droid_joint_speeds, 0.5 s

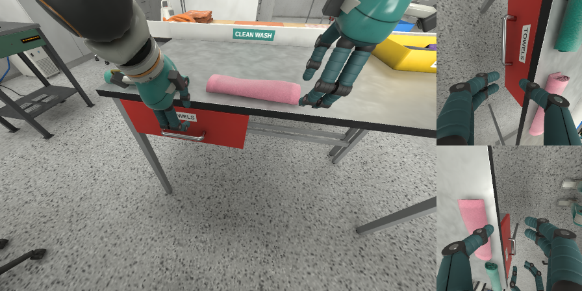R joints 117 45 -121 107 91 -40 -99, 479 -92 906, 24 10 -96, -97 0 -24, 52, tips 0 -35 145, 12 34 146, -12 34 146. L joints 101 51 -122 119 38 -49 -63, 460 159 824, 48 -5 -88, 88 1 48, 33, tips 0 25 146, 12 -24 146, -12 -25 146. Torso joints 484. Base. Head 12 48. Camera 185 17 1038, 66 14 -74, 21 -98 0

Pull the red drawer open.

[0.00, 0.00, 0.00, 0.00, 0.00, 0.00, 0.00, 0.59, 0.000, 0.000, 0.000, 0.000, 0.000, 0.000, 0.000, 0.000, 0.000, -0.52, 0.01, 0.00, -0.10, -0.90, -0.33, 0.36, 0.73, 0.000, 0.000, 0.000, 0.000, 0.000, 0.000, 0.000, 0.000, 0.000, 0.000, 0.000, 0.000, 0.000, 0.00, 0.00]
